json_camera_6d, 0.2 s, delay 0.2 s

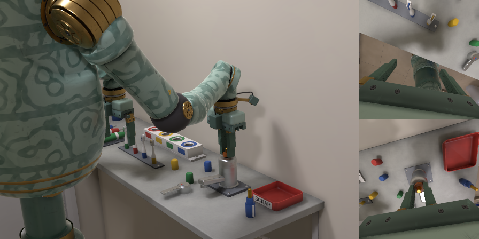R 131 87 1521, 7 95 31, 55 23 -80, 22. L -180 52 1641, 6 95 31, 68 18 -71, 110. Base. Camera 669, -7 -95 -31
{"right": {"position": [0.131, 0.087, 1.521], "rotation": [0.832, -0.227, 0.506, 0.551, 0.227, -0.803], "gripper": 0.022}, "left": {"position": [-0.180, 0.052, 1.641], "rotation": [0.728, -0.254, 0.636, 0.682, 0.183, -0.708], "gripper": 0.110}, "base": [0.000, 0.000, 0.000]}

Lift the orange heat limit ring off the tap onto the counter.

{"right": {"position": [0.125, 0.057, 1.496], "rotation": [0.832, -0.228, 0.506, 0.551, 0.228, -0.803], "gripper": 0.014}, "left": {"position": [-0.180, 0.052, 1.641], "rotation": [0.728, -0.254, 0.636, 0.682, 0.183, -0.708], "gripper": 0.110}, "base": [0.000, 0.000, 0.000]}
